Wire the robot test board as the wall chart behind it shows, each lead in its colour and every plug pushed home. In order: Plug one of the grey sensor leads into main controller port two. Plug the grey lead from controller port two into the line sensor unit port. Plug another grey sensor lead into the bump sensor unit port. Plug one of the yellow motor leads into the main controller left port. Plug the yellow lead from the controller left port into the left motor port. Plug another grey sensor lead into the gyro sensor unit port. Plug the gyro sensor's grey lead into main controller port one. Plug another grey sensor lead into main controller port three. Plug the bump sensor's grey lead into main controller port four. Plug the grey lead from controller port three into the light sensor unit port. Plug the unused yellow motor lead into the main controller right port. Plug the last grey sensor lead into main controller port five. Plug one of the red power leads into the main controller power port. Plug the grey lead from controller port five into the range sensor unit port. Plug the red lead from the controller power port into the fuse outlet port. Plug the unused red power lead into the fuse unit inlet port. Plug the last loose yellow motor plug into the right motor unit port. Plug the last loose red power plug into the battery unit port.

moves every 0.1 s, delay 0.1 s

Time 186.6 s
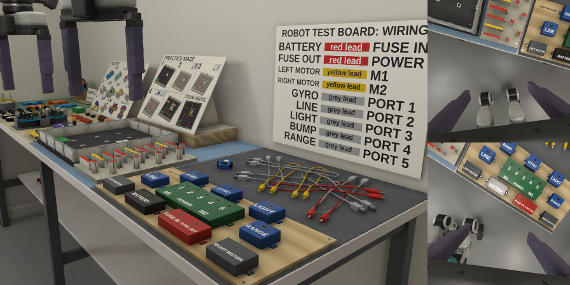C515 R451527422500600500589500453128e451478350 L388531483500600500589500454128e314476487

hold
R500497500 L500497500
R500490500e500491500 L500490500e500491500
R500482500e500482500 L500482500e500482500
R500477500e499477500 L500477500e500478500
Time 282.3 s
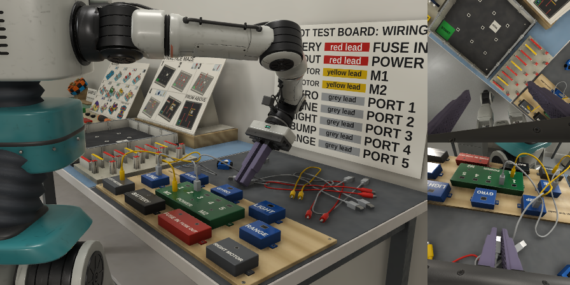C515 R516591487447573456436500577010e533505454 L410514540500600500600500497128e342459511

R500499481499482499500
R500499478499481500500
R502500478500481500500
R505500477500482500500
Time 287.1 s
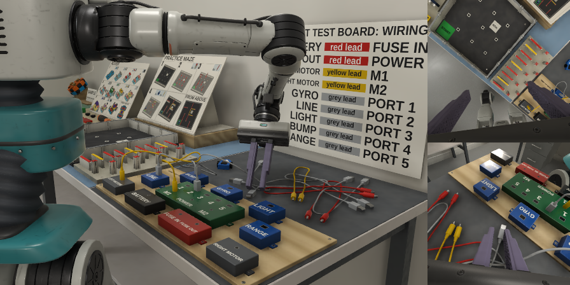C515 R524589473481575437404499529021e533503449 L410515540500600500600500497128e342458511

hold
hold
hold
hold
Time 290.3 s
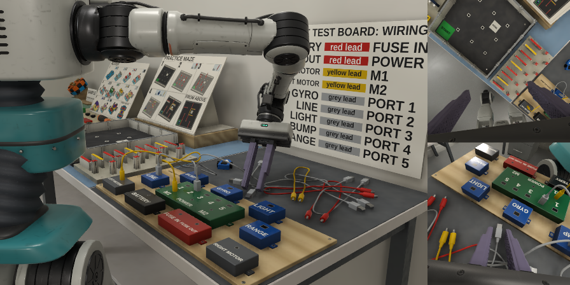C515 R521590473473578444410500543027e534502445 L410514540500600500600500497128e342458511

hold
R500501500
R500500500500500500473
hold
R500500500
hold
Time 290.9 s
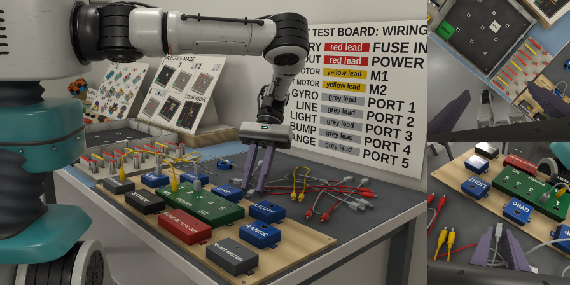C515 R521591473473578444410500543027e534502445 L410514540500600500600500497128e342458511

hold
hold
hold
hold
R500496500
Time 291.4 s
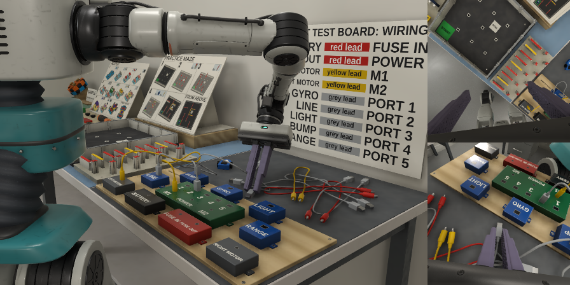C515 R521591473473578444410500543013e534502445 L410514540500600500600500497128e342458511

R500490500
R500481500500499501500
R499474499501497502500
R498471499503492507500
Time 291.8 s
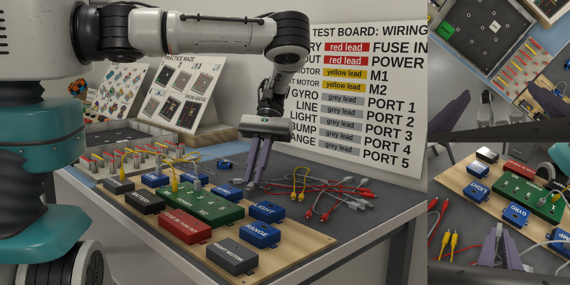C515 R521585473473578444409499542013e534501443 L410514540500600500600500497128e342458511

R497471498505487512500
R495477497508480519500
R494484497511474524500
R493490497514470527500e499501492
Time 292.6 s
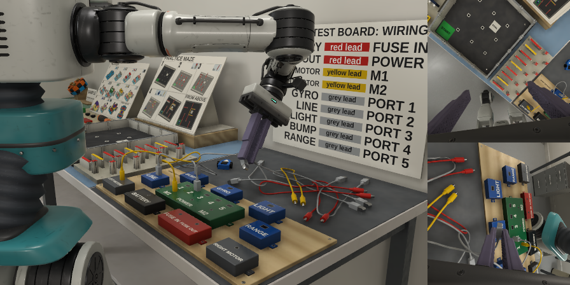C515 R517571471462576448429440463013e534500434 L410514540500600500600500497128e342459511

R493495496520468528500
R493495496520468528500
R493495496521468527500
R493495496522469526500
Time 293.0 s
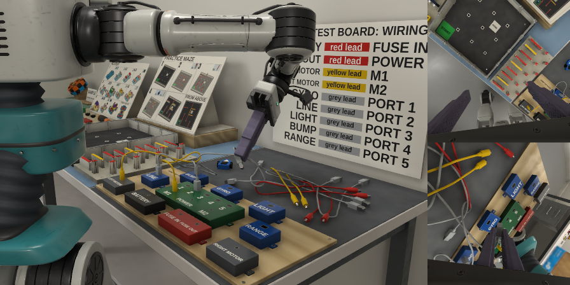C515 R513569469455574451485439422013e533500430 L410514540500600500600500497128e342459511

R492494497523469526500e498504490 Le500500501
R493495497523470525500
R494496497522473523500
R495500497518478518500
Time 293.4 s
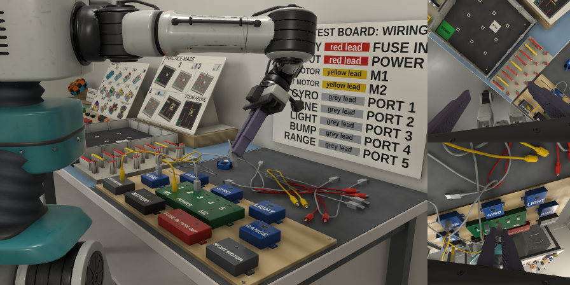C515 R510566467448572454542475413013e532501426 L410514540500600500600500497128e342459511

R496505498513484513500
R498512498508491508500
R499516499504496504500
R500514500
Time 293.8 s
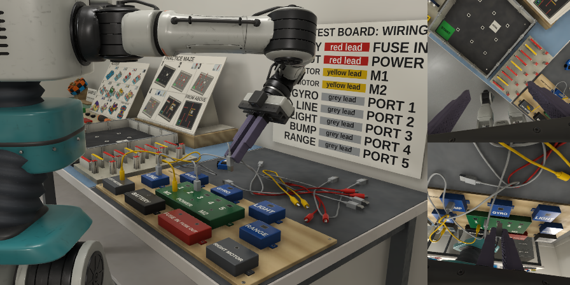C515 R509570466445571456562499421013e532501425 L410515540500600500600500497128e342459511

R500509500
R500504500
hold
R500500500500499500500
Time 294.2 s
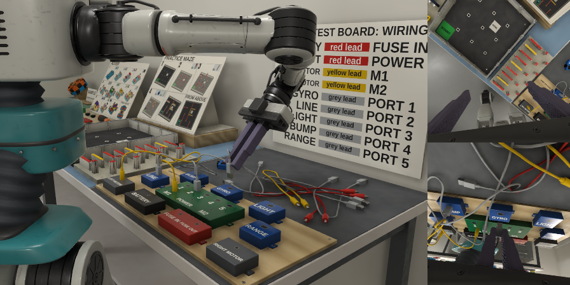C515 R509573466445571456562500422013e532501426 L410514540500600500600500497128e342459511

hold
R500501500
R500506501
R500511501501500500500
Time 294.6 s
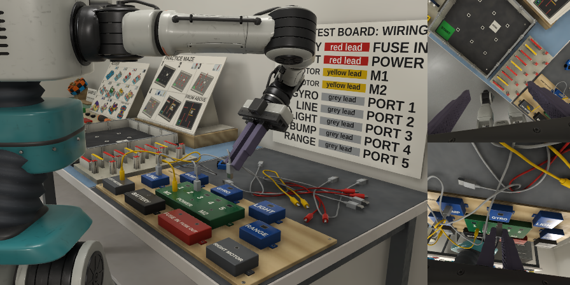C515 R509574466445571455563500422013e533501427 L410514540500600500600500497128e342459511

R501513501
R501512500
R500511500
R500510501
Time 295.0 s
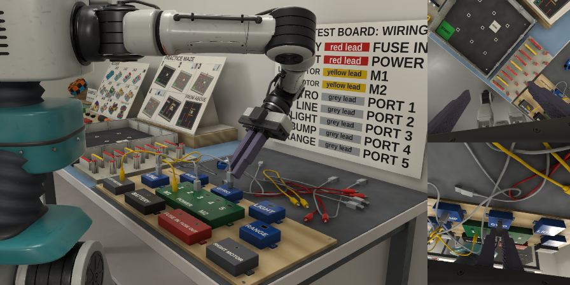C515 R509579466445571456563500422013e533501429 L410514540500600500600500497128e342459511

R500510501
R501512500
R500513500
R500514500
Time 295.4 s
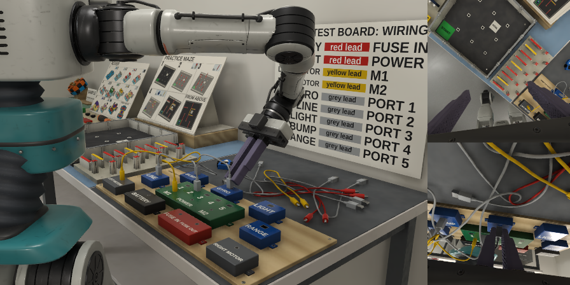C515 R509583467445570455563500422013e533501431 L410514540500600500600500497128e342459511

R500513500
hold
hold
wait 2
R500508500
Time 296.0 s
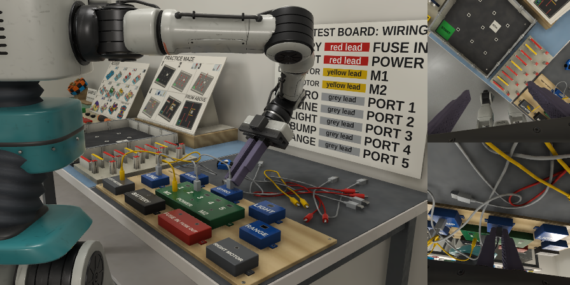C515 R509583467444569454563500423013e533501433 L410515540500600500600500497128e342459512

R500503500
R500500500
R500499501
R500498501
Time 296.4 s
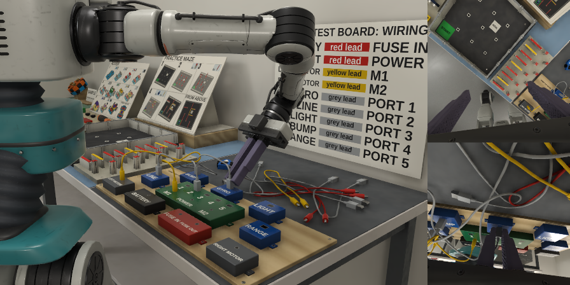C515 R509583467445570455563500423013e533501431 L410515540500600500600500497128e342459511

hold
hold
hold
R501500501
R501502501500500501510
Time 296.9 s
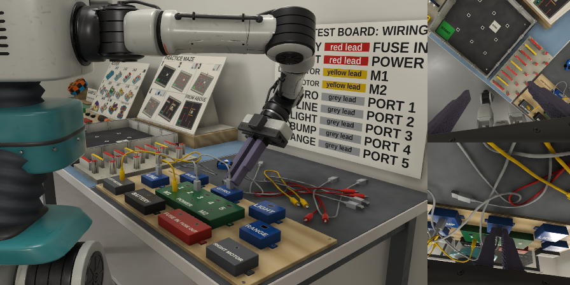C515 R509583466445571456563500422013e533501430 L410514540500600500600500497128e342459511

R501502501500500500508
hold
hold
R500500500
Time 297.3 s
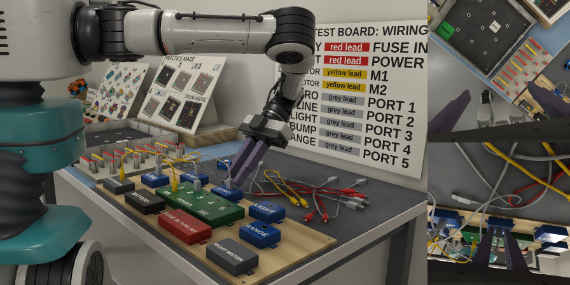C515 R509583467445571456563500422021e533501431 L410515540500600500600500497128e342459511

R502497502
R506492505
R512484509
R516476512499501500500
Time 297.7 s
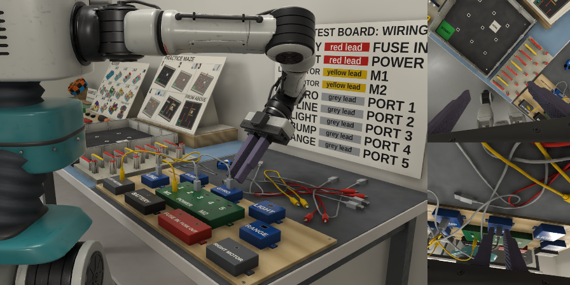C515 R511581468445571456563500422021e533501432 L410514540500600500600500497128e342459511

R514470513498505497500
R509469511496511494500
R503476508492520490500e498502490
R498486507488528487500e497503486
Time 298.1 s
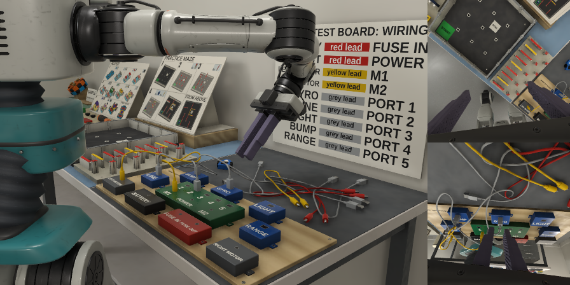C515 R516568474445573460552493415021e533500432 L410514540500600500600500497128e342459511

R496495508486535485500e497503484
R495500508484540484500
R495501508483542486500
R495501508483543487500
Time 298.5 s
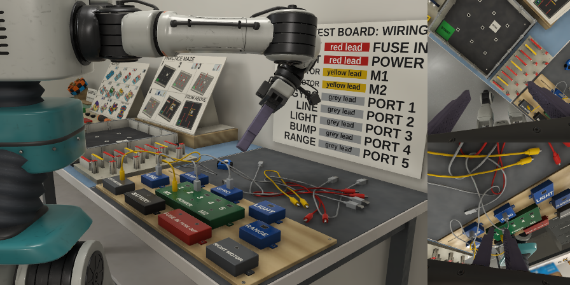C515 R515566477444578472505469405021e532501424 L410514540500600500600500497128e342459511

R496500508483544489500e494500480
R496500508484545491500e494501480
R495501509484546494500e493499480
R495500509484546496500e493497481
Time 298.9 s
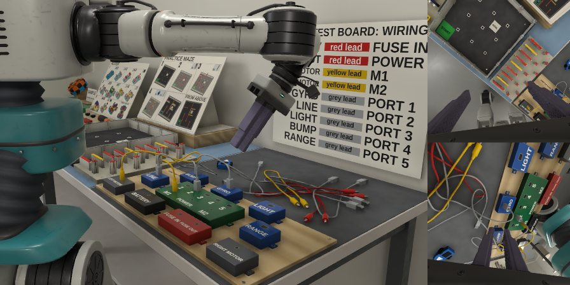C515 R512566481445583491435451442021e530501416 L410515540500600500600500497128e342459512

R496500509484546498500e493495481
R496500508484546500500e492496481
R496499508485546502500e490496482
R496499509485546504500e490493481
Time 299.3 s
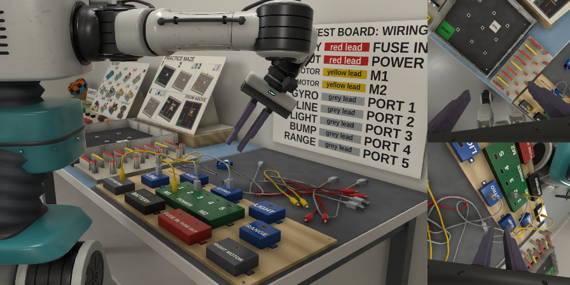C515 R510566485447584509416446510021e526499408 L410514540500600500600500497128e342459512

R496500509486546506500e490492483
R496500508486546508500e489491482
R496499508487545510500e489492483
R496498508488545512500e489490486
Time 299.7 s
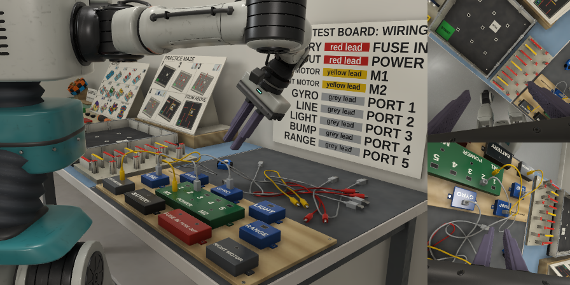C515 R509566488451584525445448565021e522496400 L410514540500600500600500497128e342459511

R496499508488545515500e489488486
R496499508489544516500e489488488
R496498509490543518500e489488488
R496498508491543520500e489488490
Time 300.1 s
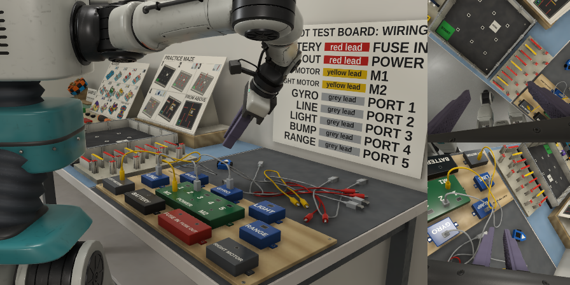C515 R507565492458579544520461590021e517491394 L410515540500600500600500497128e342459512

R497499507491541521500e490487491
R497501507493538522500
R498506506495532519500
R499511505496524515500
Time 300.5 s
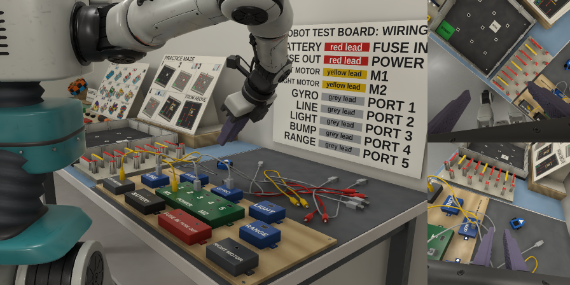C515 R505565496465573559577487562021e513485390 L410515540500600500600500497128e342459511

R499516503497515510500
R499518502499508506500
R499514500
R500508500e502506500
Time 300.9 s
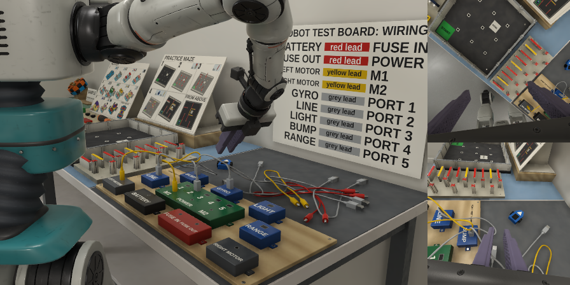C515 R505571497468570563589500546021e514485391 L410514540500600500600500497128e342459511

R500504500e501504500
Re500501499
hold
hold
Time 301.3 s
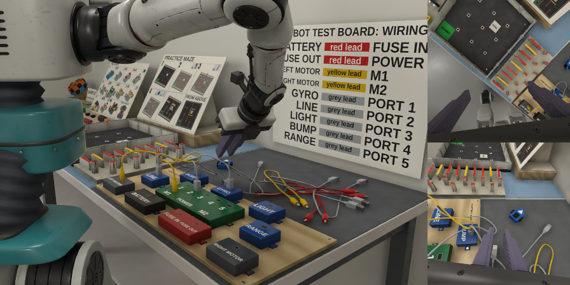C515 R505574497468570563589500546021e514486391 L410514540500600500600500497128e342459511

R500504499
R500509499
R500517499500501500500
R500525498
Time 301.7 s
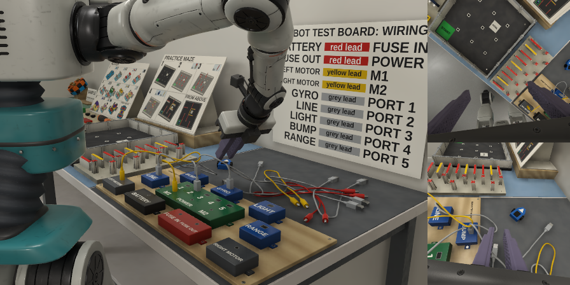C515 R505575496468570563589500546021e515487392 L410514540500600500600500497128e342459511

R500528499
R500527500
R500522499499500500500
R501516498e503510503
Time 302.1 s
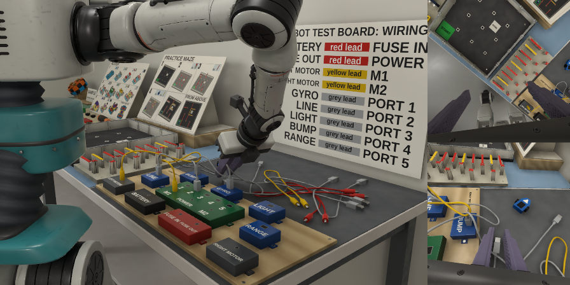C515 R505588496468570564589500545021e518493395 L410515540500600500600500497128e342459511

R503509493e497507495
R506502488e492503489
R507500486
R506500487
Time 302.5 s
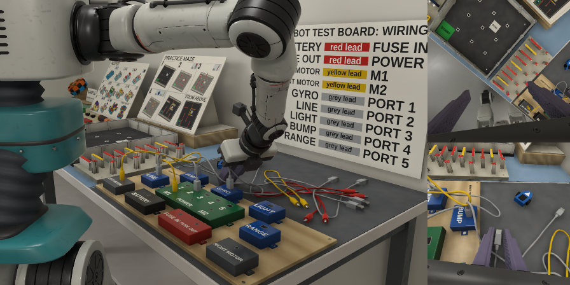C515 R507591493468570563589500545020e517497393 L410514540500600500600500497128e342459512

R504500492
hold
hold
hold
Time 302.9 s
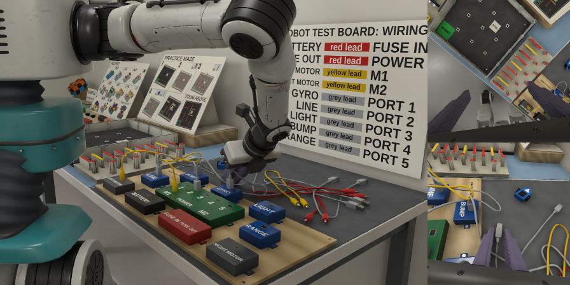C515 R508591490468571563589500545020e515497390 L410515540500600500600500497128e342459512

hold
hold
R500501500
R499501501500500499479
hold
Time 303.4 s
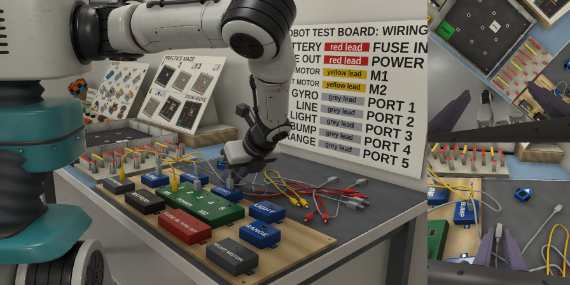C515 R508591490468571563589500545021e515497390 L410515540500600500600500497128e342459512

R500500500
hold
hold
hold
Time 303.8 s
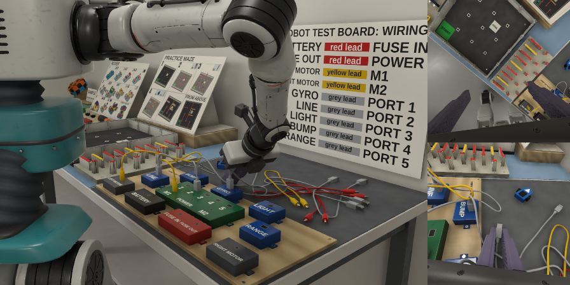C515 R508592490469571563589500545013e515496391 L410514540500600500600500497128e342459512

hold
hold
hold
R500496500
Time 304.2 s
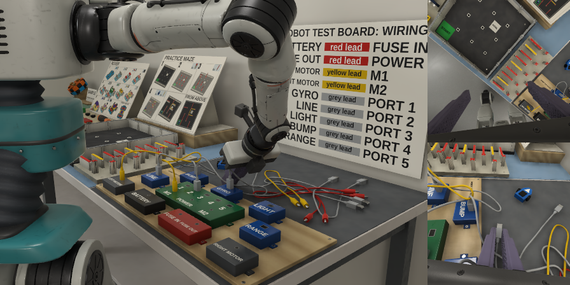C515 R508592490469571563589500545013e515496391 L410514540500600500600500497128e342459512

R500490500
R500481499500499499500
R499473500501497498500
R497469499502491494500e490486492
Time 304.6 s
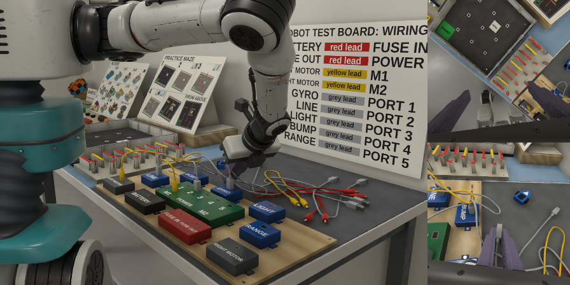C515 R508587490469571563589499545013e514493390 L410515540500600500600500497128e342459512

R496467498503484490500e490487492
R494467496504475485500e492492494
R492470495505467481500e495498496
R491478495507462480500e500505499
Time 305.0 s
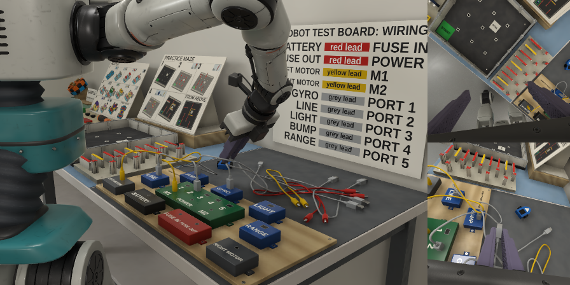C515 R507574489467573559579487560013e510487387 L410514540500600500600500497128e342459512

R491486494508459480500e505509503
R491493494509458481500e509511508
R491498494510457483500e511512510
R491500494511456485500e512512511
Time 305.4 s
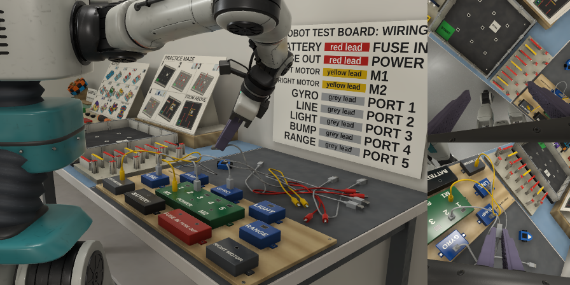C515 R503566486459580545524462589013e512489388 L410514540500600500600500497128e342459511

R492500494511456487500e513511513
R491500493512456489500e512511513
R491500493513456490500e511511514
R491499493513455492500e512509515
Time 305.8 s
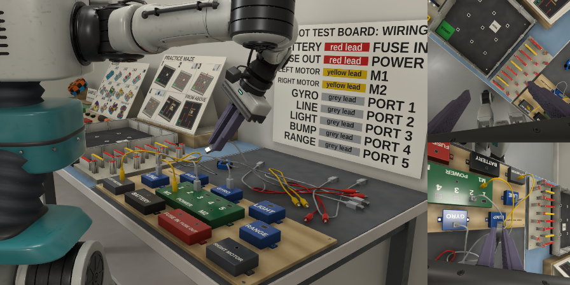C515 R498566483452583526449449569013e517495393 L410515540500600500600500497128e342459511

R492499494514455494500e512509516
R492499494514455497500e513509517
R491499493514455499500e511507518
R491499493515455500500e511505519
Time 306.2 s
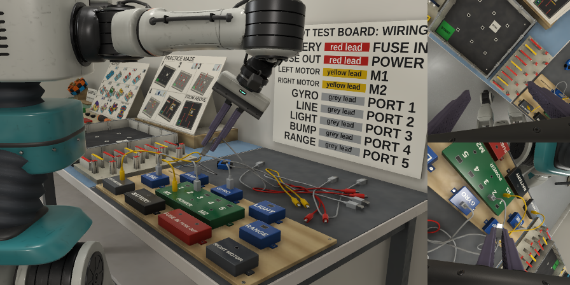C515 R495565480447585509416447508013e522499400 L410514540500600500600500497128e342459511

R491499493516455502500e509506517
R492498493516455505500e509507518
R492498494516456507500
R492498494516456509500
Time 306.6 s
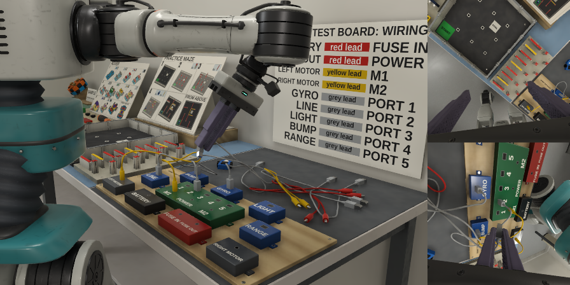C515 R491564477445583491436451441013e526502408 L410514540500600500600500497128e342458512

R492498493516456511500
R492498493517457513500e507503519
R492498493517459514500e506503520
R493498494516461516500e505503519
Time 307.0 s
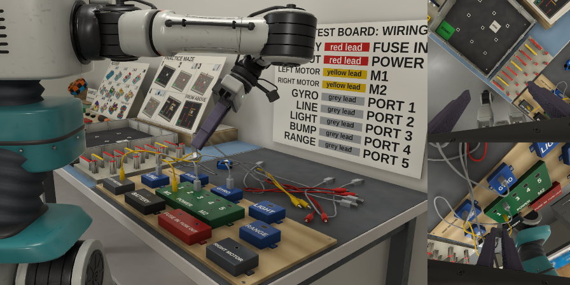C515 R487564474443578473497465406013e530502417 L410515540500600500600500497128e342459512

R493499494515464516500
R495506495512471514500
R496513496509478511500
R498518498506487507500
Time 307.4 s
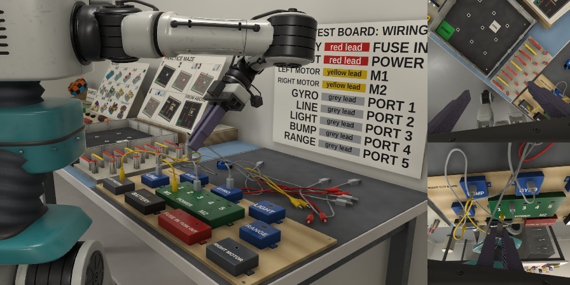C515 R485564471444572459551492415013e532503425 L410514540500600500600500497128e342459512

R499520499503494503500
R499516500
R500510501
hold
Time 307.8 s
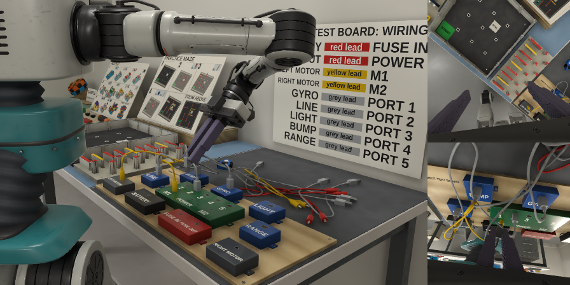C515 R484572471444570456562500422013e533502430 L410515540500600500600500497128e342459512

hold
hold
R500506500
R500513500500499500500
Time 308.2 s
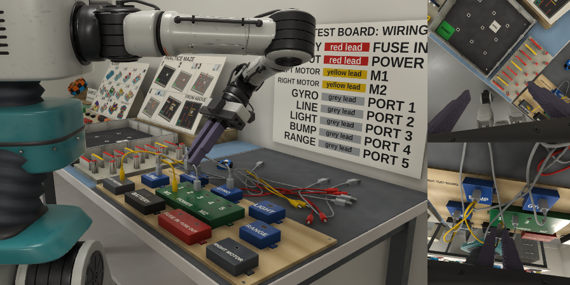C515 R484573471445571456562500422013e533502430 L410514540500600500600500497128e342459512

R500514499
R501512500
R501511500
R500510500
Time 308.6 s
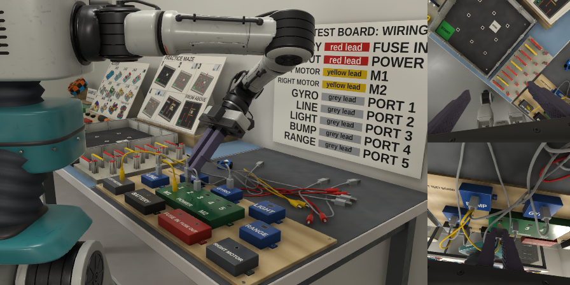C515 R484578471445571455563500422013e533502433 L410515540500600500600500497128e342459512

R500511500
R500512500
R500513499501500499500
R500514499
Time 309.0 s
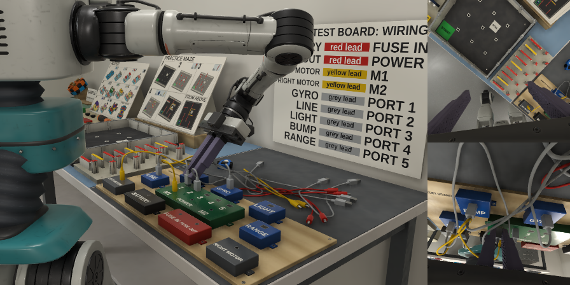C515 R484582471444570455563500422013e534502435 L410514540500600500600500497128e342459511

R500512499
hold
hold
hold
